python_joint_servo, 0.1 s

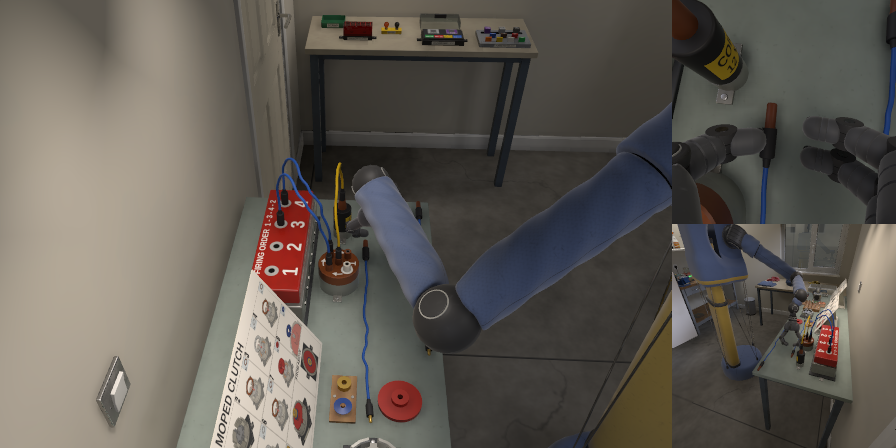R joints 55 23 114 103 62 -28 26, 65 -901 74, -31 -28 -91, -59 80 -5, 31, tips 0 -27 159, 15 26 160, -15 26 160. Torso joints 922. Base. Camera 1105 -270 1193, -60 -44 -66, -59 81 -1
arm.servo_j([0.963, 0.406, 1.982, 1.801, 1.076, -0.482, 0.446])
arm.gripper.move(0.031)
arm.move_thumb(0.000, -0.027, 0.159)
arm.move_index(0.015, 0.026, 0.160)
arm.move_middle(-0.015, 0.026, 0.160)
torso.move(0.922)
base.move(0.000, 0.000, 0.000)

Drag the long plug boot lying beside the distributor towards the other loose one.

arm.servo_j([1.000, 0.569, 2.019, 1.682, 1.283, -0.443, 0.291])
arm.gripper.move(0.030)
arm.move_thumb(0.000, -0.028, 0.158)
